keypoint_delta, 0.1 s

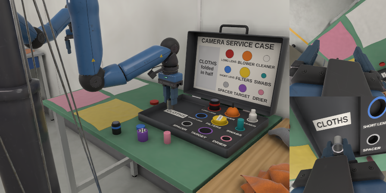R 84 415 1015, -1 100 1, 66 1 -75, 29. L -389 267 1460, 0 100 0, 100 0 -9, 94. Base. Camera 498, -2 36 93, 100 6 0

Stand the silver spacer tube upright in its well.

R518500459520501477483500520 L500500500 B500500500
